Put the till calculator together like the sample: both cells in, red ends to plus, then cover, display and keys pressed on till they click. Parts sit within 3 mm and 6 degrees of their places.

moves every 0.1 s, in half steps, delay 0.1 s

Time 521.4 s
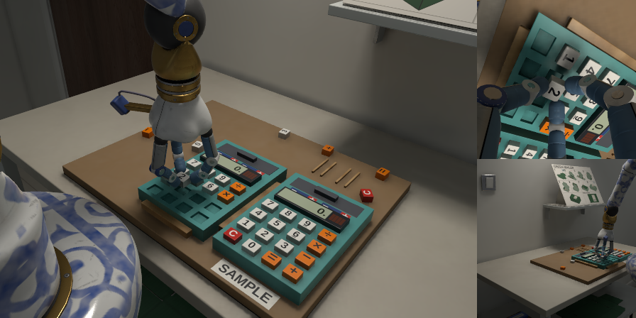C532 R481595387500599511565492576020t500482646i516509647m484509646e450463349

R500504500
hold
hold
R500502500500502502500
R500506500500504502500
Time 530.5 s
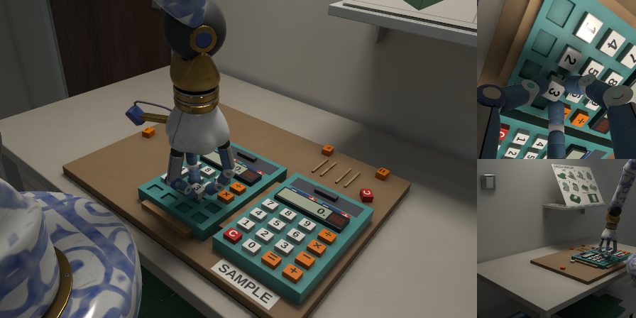C532 R488596381500599511565492576020t500482646i516509647m484509646e455463348

R500500500
hold
hold
R500502500500498500500
R498506502500496500500
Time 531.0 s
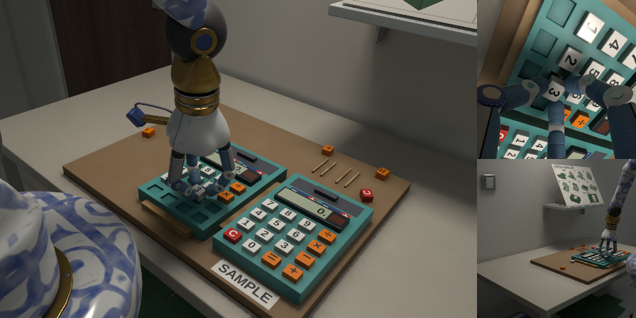C532 R488596381500599511565492576020t500482646i516509647m484509646e455463349

R500506502
R500506500
R500504498498500500500
R502502498494500499500
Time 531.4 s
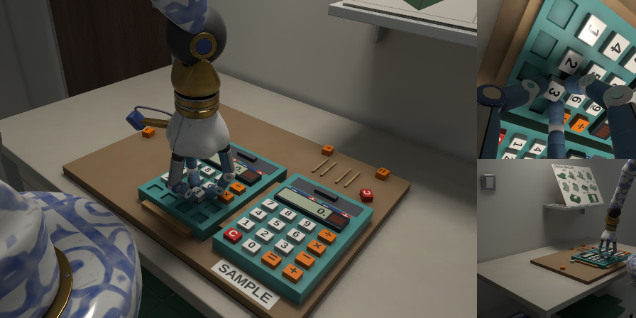C532 R487598381500599510563492577020t500482646i516509647m484509646e456464350

R500502502488500499500e479510527
R500504504486500500500
R500504504490500501500
R500500500496500500500
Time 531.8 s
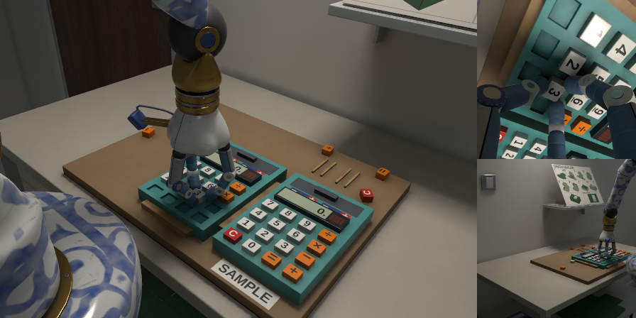C532 R487598381500600503563498577020t500482646i516509647m484509646e453466355

hold
R500500500
Rt500505498i494495497m506497498
Rt500502499i498498499m502499499
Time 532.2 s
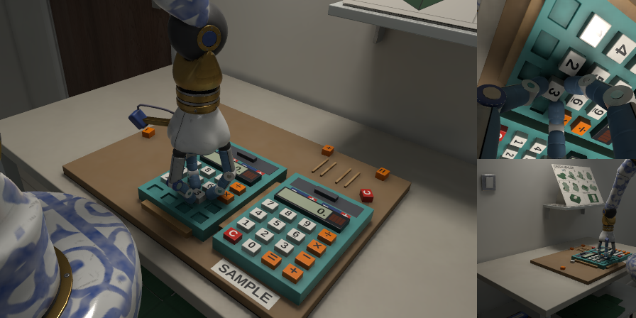C532 R487598381500600501563499577020t500482646i516509647m484509646e452466356

R500502500t500499500i501500500m499500500
Rt500499500i501501500m499501500
Rt500498500i502501500m499501500
R500500500t500498500i503501500m498501500
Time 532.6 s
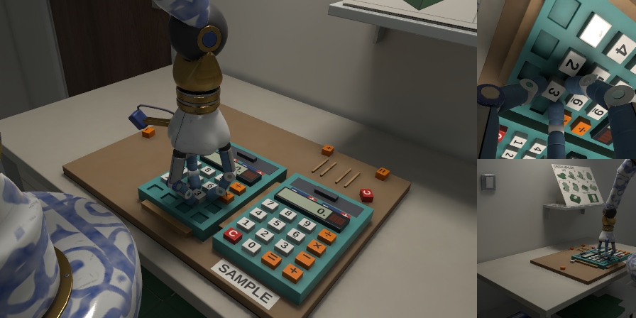C532 R487598381500600502563499577023t500480647i516510647m483510646e453467356

R500496500
R500484500m498502500
R500476496i503501501m499501500
R505482477498500500500i502501500
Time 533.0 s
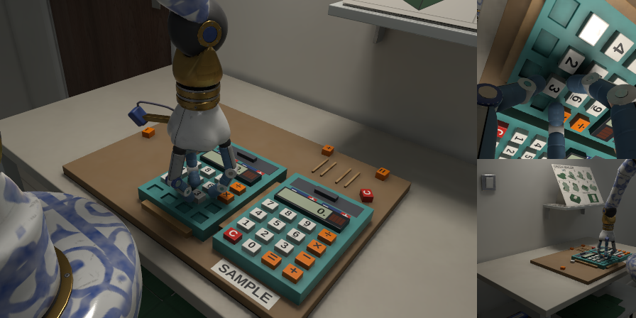C532 R487596381500600502563499577027t500479647i518510647m481511646e452466355

R510494463t500499500i501501500
R509506473498500500500
R503516490
R500524500
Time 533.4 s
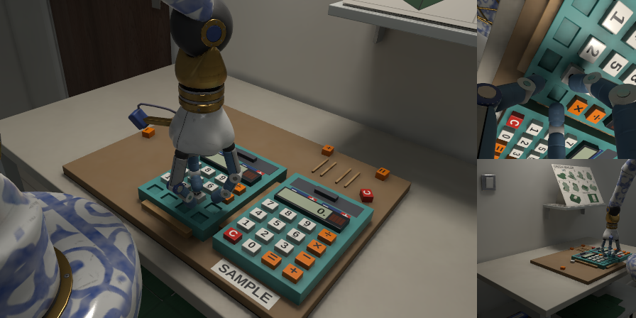C532 R489596376500600500563500578029t500478647i520511647m481511646e452464352

R500520500
R502496498
R502470496
R500470498
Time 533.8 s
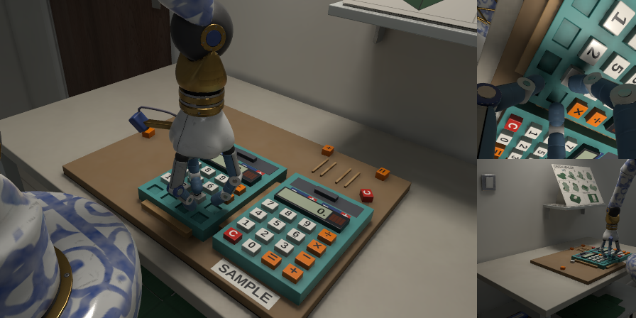C532 R489596376499600501563500577029t500478647i520511646m481511646e453465352

hold
hold
hold
R492498517500486500500
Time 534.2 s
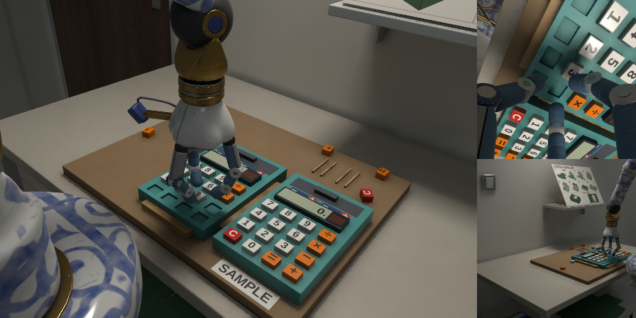C532 R489593376500600500563500577029t500478647i520512647m481511646e451463349

R480496539500470500500
R466498569500446500500
R454500590500428500500e480514533
R449500599500420500500e480518539
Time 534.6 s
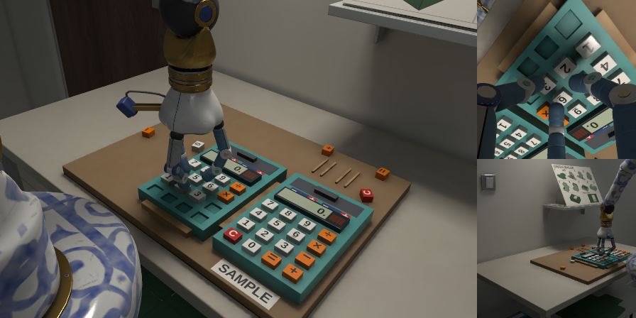C532 R483592387500600500537500593029t500478647i520512647m481511646e450464352

R448500601500418500500e486520538
R450500601500418502500e490522537
R450500601500418502500
R450500601502418502500
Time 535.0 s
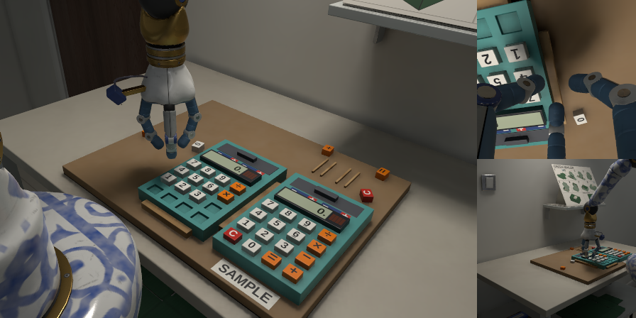C532 R472593409500600499476501597029t500478647i520512647m481511646e446469361

R449500599502418502500
R449500599502420502500
R451502596502422500500
R462514573502440500500
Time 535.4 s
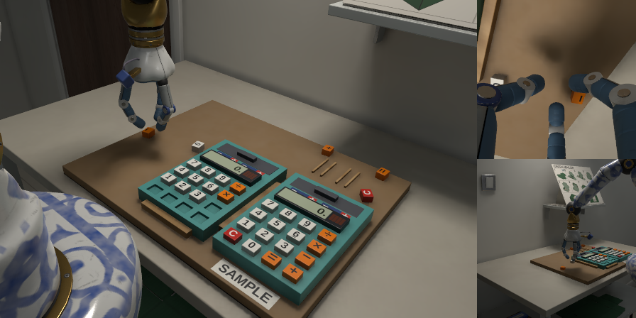C532 R460593431500600499424501565029t500478647i520512647m481511646e445476370

R476524549502460502500
R489518524502482502500
hold
R500498500502500500500
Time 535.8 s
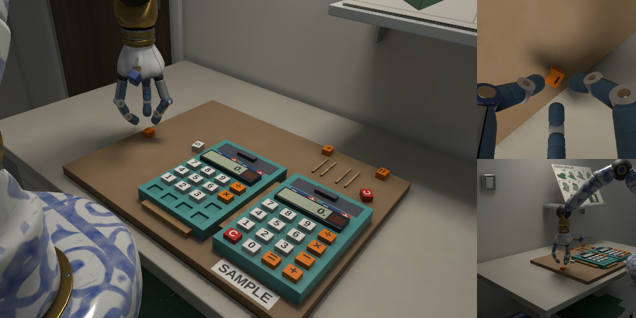C532 R455596440500600499410500543029t500478647i520512647m481511646e445483377

hold
R502500500500500500500
hold
R500510500
R500528500500502500500
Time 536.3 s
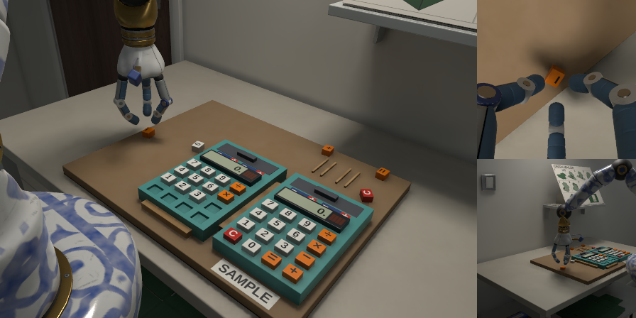C532 R455596440500600500410500543029t500478647i520512647m481511646e446483377

R500536502
R500530500e494516515
R500518500
hold
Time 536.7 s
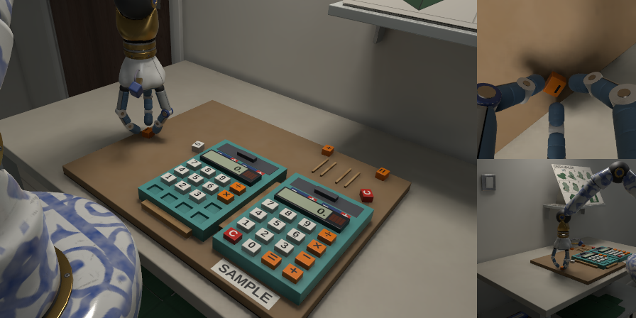C532 R455602440500600499410500543029t500478647i520512647m481511646e445486380

hold
hold
hold
Rt500505500i495497500m504498500
R498500498
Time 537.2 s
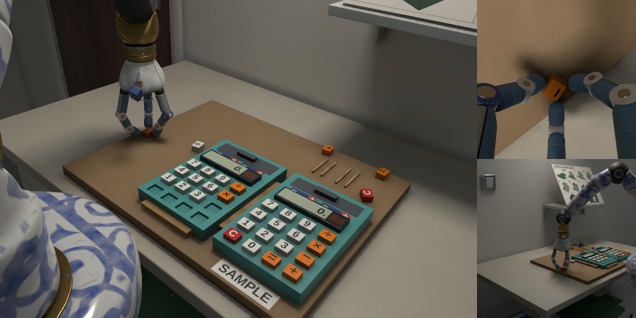C532 R455603440500600500410500543029t500478647i520512647m481511646e445486381

Rt500505500i495497500
Rt500501500i499499500m500499500
Rt500504498i495497497m504497498
R500494500t500507497i491495495m509495496
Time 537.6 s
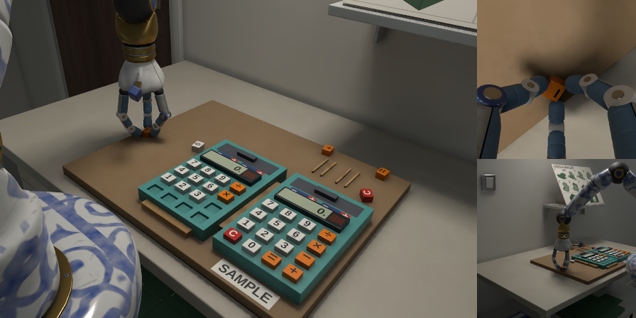C532 R455603440500600500410500543022t500481647i517510647m483510647e445486380

R500474500
R502454498500502500500m508496496
R510450483500514500500
R522458463502530500500
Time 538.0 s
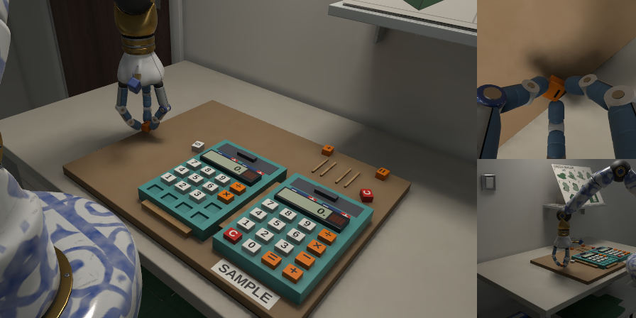C532 R455598440500600500410500544020t500482647i516509646m484509646e445484378

R540476433504554500500t500506497
R554492409504574502500
R560498398504580503500
R560498398504582503500
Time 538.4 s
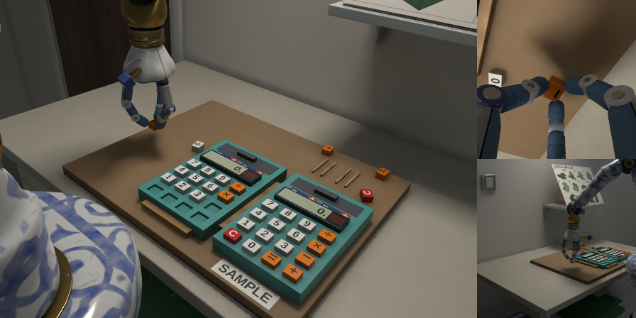C532 R463592426500600503433498574020t500482646i516509646m484509646e446474368

R560500398502582504500
R560500398502582504500e509474457
R560500398502582504500
R558498398503580506500
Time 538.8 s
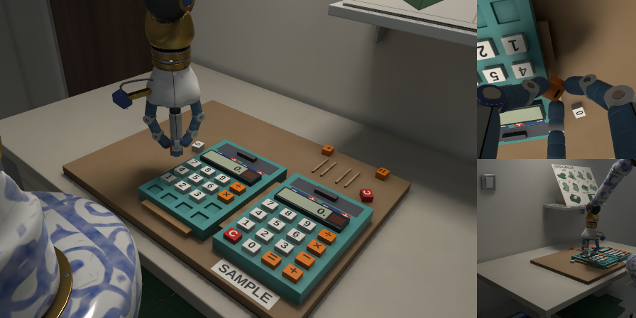C532 R477593404499600507490493599020t500482646i516509646m484509646e449467357

R560500398505582505500
R559500402505578505500
R543502424503560506500
R529508452500540504500
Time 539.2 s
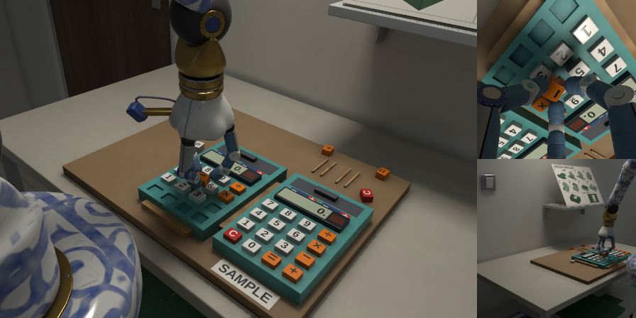C532 R490592382500599511549491587020t500482646i516509646m484509646e455463347

R515516476498520502500
R505520491
R500514500
Ri493495497
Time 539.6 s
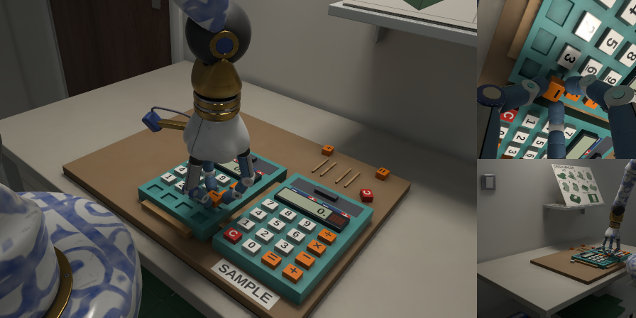C532 R494595375500599511565492576020t500482646i516509646m484509646e458463347

R498500500
hold
hold
R500504502498504498500
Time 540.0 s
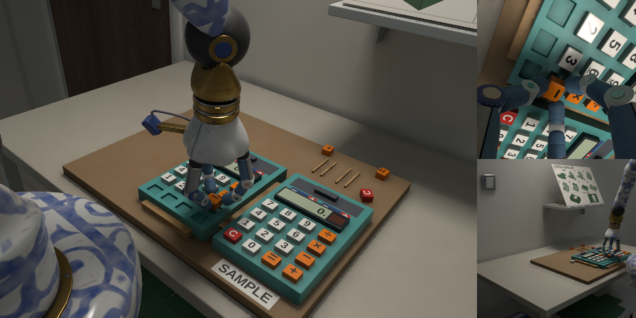C532 R494596376500599511565492576020t500482646i516509647m484509646e459464348

R498506502498506496500
R498508502498504498500
R500506500
R502504498498500500500
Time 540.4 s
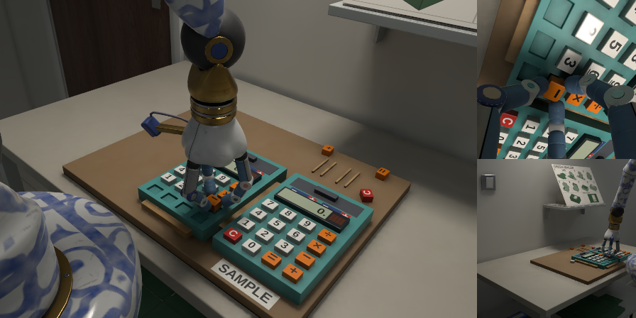C532 R494597376501600509567492574020t500482646i516509647m484509646e458464350

R500502498494500501500
R500502502488500499500
R500504504486500500500
R500502502490500499500
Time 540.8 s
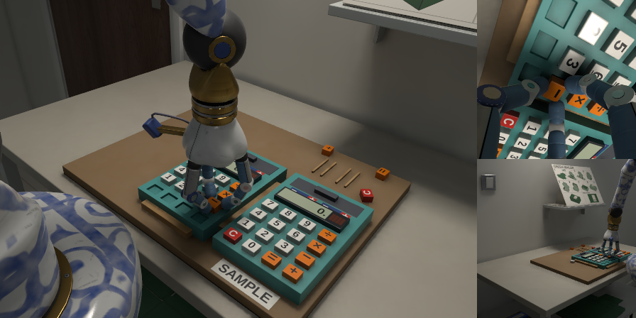C532 R494598376501600505567496574020t500482646i516509647m484509646e457466353

hold
R500500500
hold
Rt500504498i494496497m505497498
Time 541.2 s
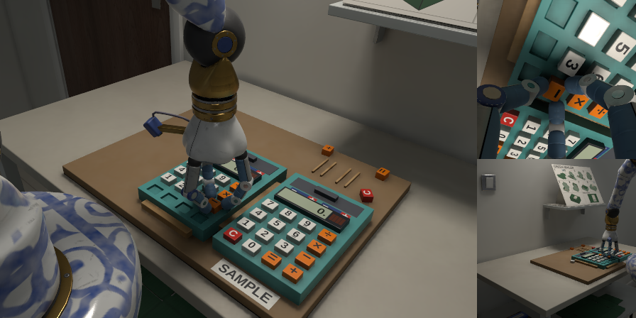C532 R494598376501600500567499574020t500482646i516509647m484509646e455467356

Rt500502499i498499499m502499499
R500502500t500499500i501500500m499500500
Rt500499500i501501500m499501500
Rt500498500i502501500m499501500
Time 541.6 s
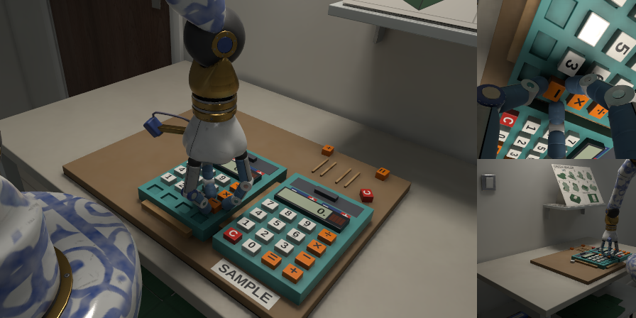C532 R494599376501600500567499574022t500481646i516510647m483510646e455467356

R500498500t500498500i502501500m498501500
R500494500m499501500
R500484500i502501501
R502476496i501501500
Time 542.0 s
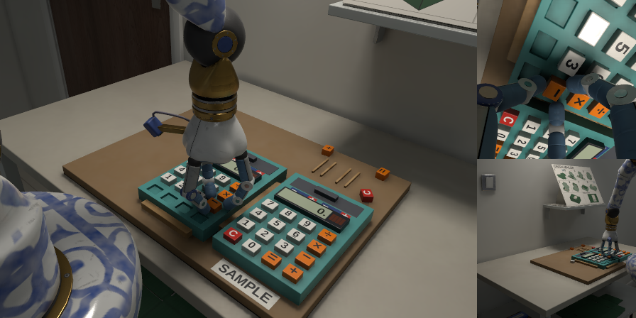C532 R494598376501600500567499575026t500479646i518510646m482511646e455467355

R505482477500500502500i501501500
R508494463500500504500t500499500m499500500
R507508473
R503516490e508510517
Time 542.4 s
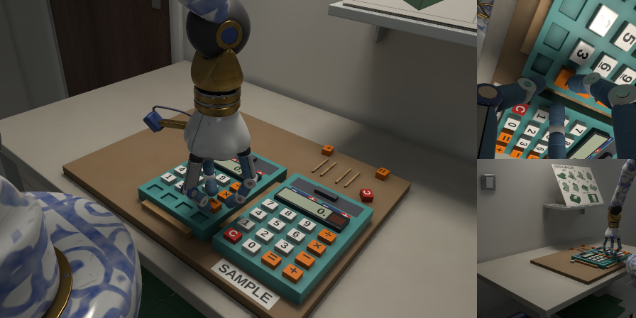C532 R495595372500600501567500575027t500479646i519511647m482511646e455464351

R500522498e509514525
R500520500498500500500e510512519
R500496498
R500472496i502501503
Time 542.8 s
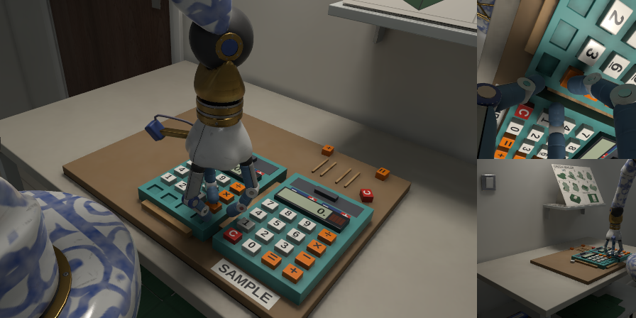C532 R495597371500600501567500575027t500478646i518510644m481511646e457465353

R500472498
R500486500
hold
hold
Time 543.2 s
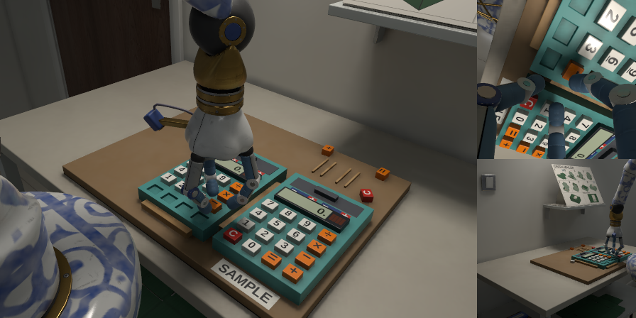C532 R495593370500600500567500575029t500478646i520512647m481511646e454463350

R521498506500480500500
R544496515500456500500
R569498524500430500500
R588498530500410500500
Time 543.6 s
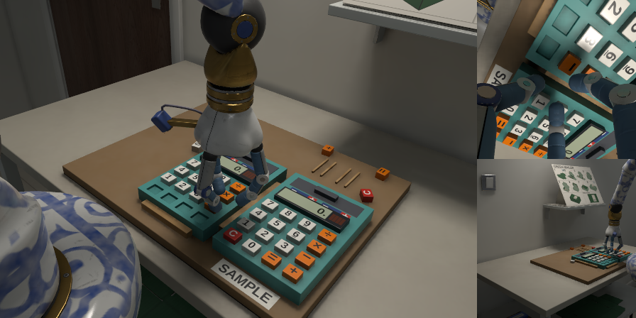C532 R500593372500600500554501584029t500478646i520512647m481511646e457464351

R596500531500402500500
R597500533502400500500e564532514
R597500533502400500500
R596500531500400500500
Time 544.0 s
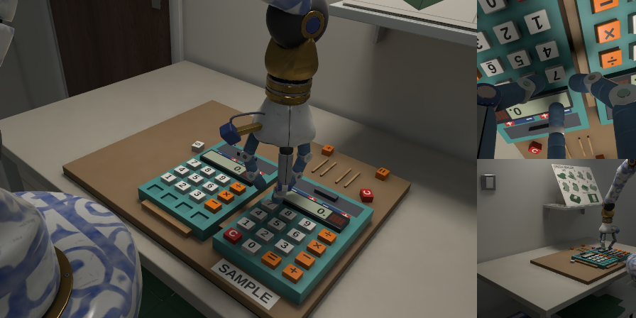C532 R520592379499600499485500599029t500478646i520512647m481511646e470471355

R596500531500402500500
R597500533502402500500
R597500533502400500500
R594502531502402500500e564552498
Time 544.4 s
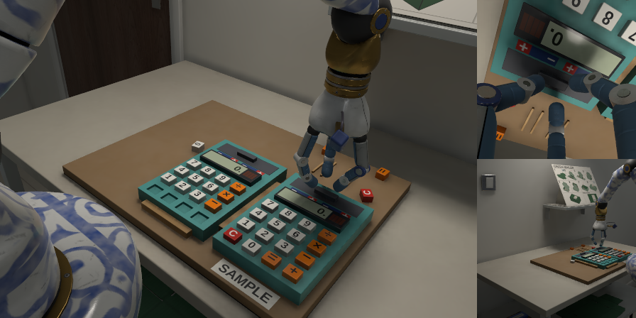C532 R541592386499600499422500562029t500478646i520512647m481511646e486480355

R576514525502422498500
R552524518502444498500
R527516511502470498500
hold
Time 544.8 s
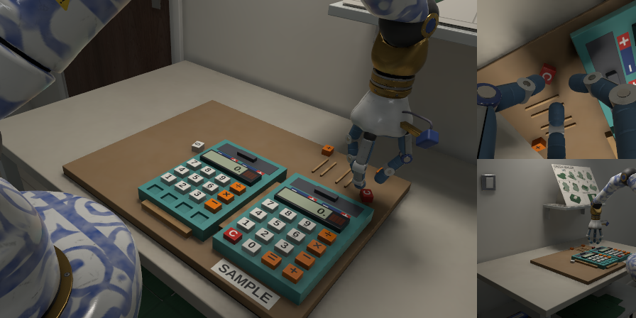C532 R558595392500600499400500507029t500478646i520512647m481511646e499491356

R498500500
R498500500500500500500
hold
hold
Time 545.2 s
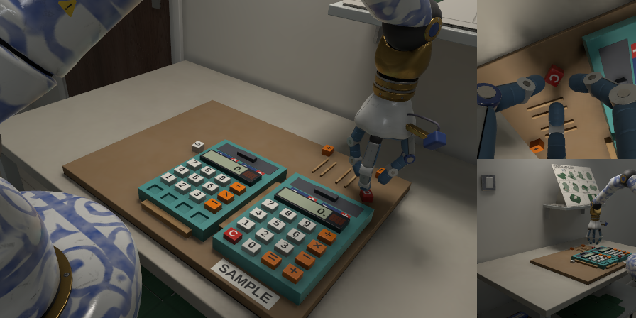C532 R559596392500600500400500503029t500478646i520512647m481511646e499492355

R500518500
R500536500
R500534500
R500524500
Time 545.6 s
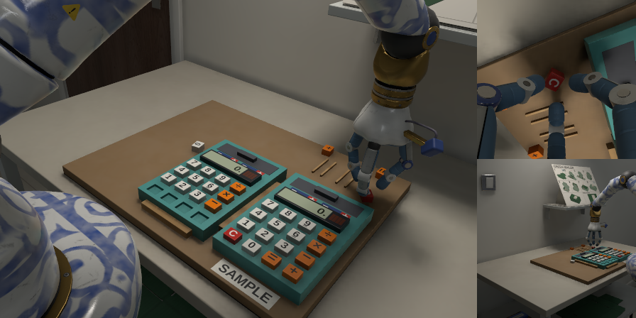C532 R559600392500600499400500503029t500478646i520512647m481511646e500494356

R500512500
hold
hold
hold
hold
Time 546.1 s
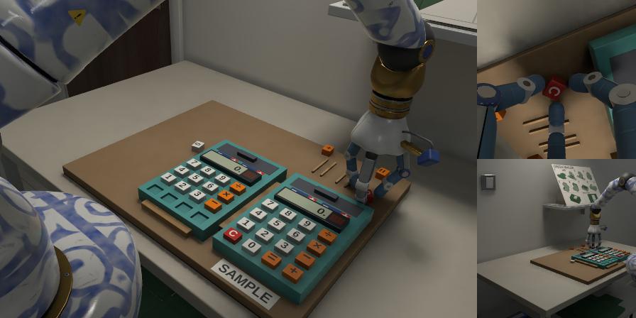C532 R559603392500600500400500503029t500478646i520512647m481511646e501496357

R500502500t500504500i495497499m504498500
hold
Rt500504500i495497500
Rt500499500i501500500
Rt500503499i496498498m504498498
R498496500t500506497i492495496m508495496
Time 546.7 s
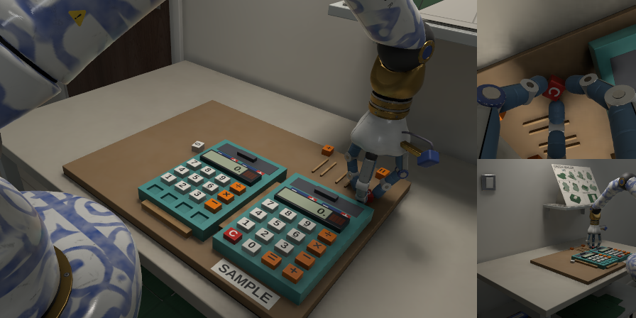C532 R559603392500600500400500503023t500481647i517510647m483510647e501496357

R498476500t500507497
R496454498500502500500t500505498i494497497m506497497
R482450498502516500500
R457458497502532500500
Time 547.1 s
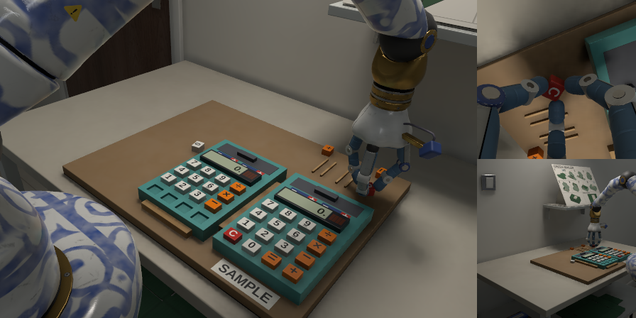C532 R558598392500600500400500504021t500482646i516509646m484509646e500493356

R423474495502554500500
R395490494504576502500t500505498i493496497m506496497
R382498492504586502500t500506498e420446507
R380500492502588504500e418452508
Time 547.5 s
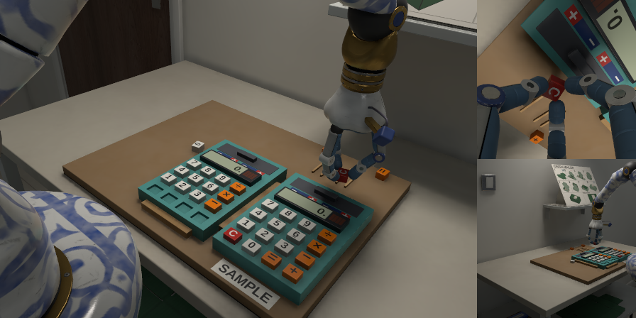C532 R543592391501600502409500542021t500482646i516509646m485509646e488481355

R380500494503586506500e422458501
R380500492505586505500e425462495
R380500492505586505500
R380498494503586506500
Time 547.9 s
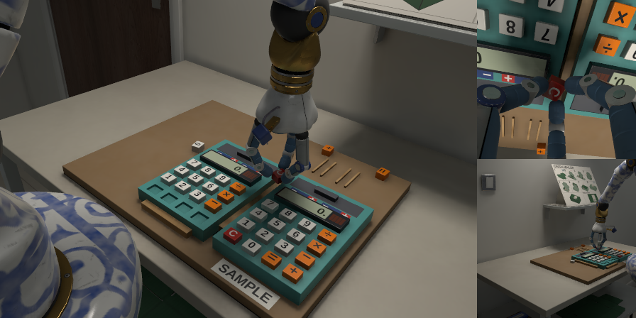C532 R517593389501600506454495589021t500482646i516509646m484509646e470471355

R380500494503588508500
R382500494505586507500
R382498492505586509500
R386500491503582510500
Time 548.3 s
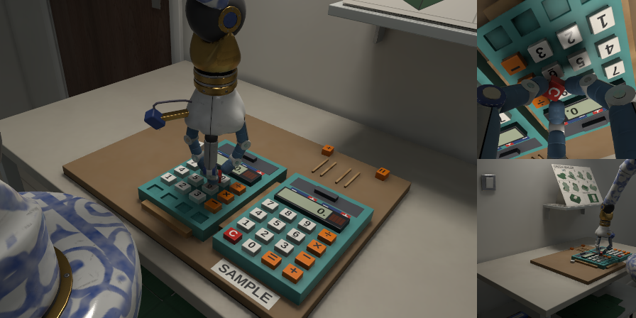C532 R490593388501600509518491598021t500482646i516509646m484509646e455464350

R413502494503564508500
R441506497503544506500
R472514499500522504500
R492518501
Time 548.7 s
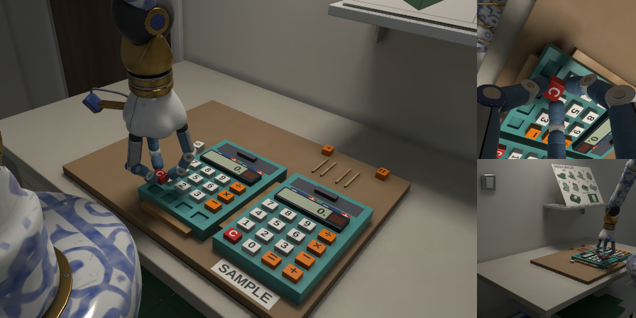C532 R471593386501599511563491577021t500482646i516509646m485509646e445461346

R500514500t500504498i496497498m504497498
hold
hold
hold
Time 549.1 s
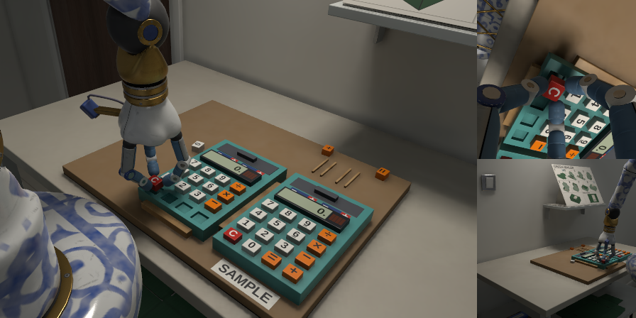C532 R470596386500599511565492576021t500482646i516509646m484509646e446462349

R500502502498502502500
R500504502498504504500
R500506502
R500506500498502502500
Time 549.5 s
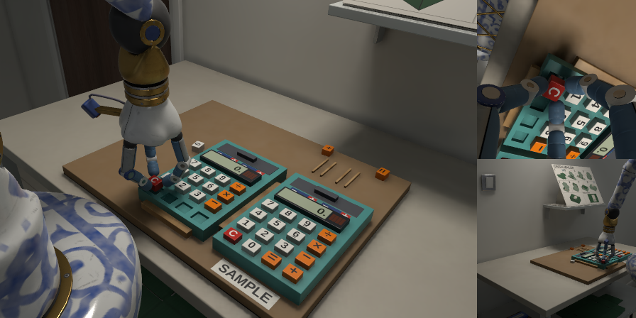C532 R470597386499599510566493575021t500482646i516509646m484509646e446463350

R500504498496500500500
R502502498494500501500
R502502502490500501500
R500504504486500500500e476514531
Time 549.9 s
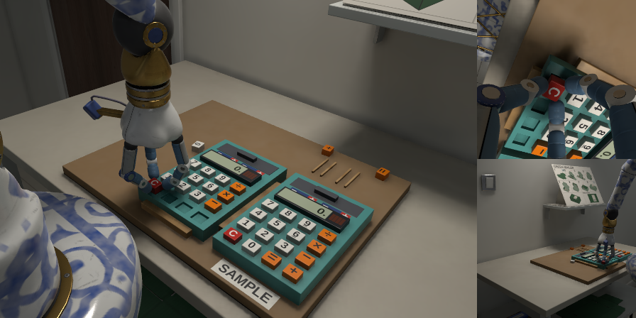C532 R470598386498600508566496575021t500482646i516509646m484509646e446464352

R500504504490500499500
hold
hold
hold
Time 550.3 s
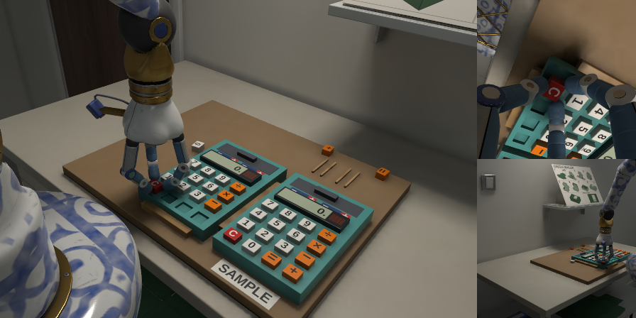C532 R470598387498600501566501575021t500482646i516509646m484509646e443466356

Rt500503499m503498499
Rt500501500i499499500m501499500
R500500500t500499500i501500500m499500500
Rt500499500i501501500m499501500
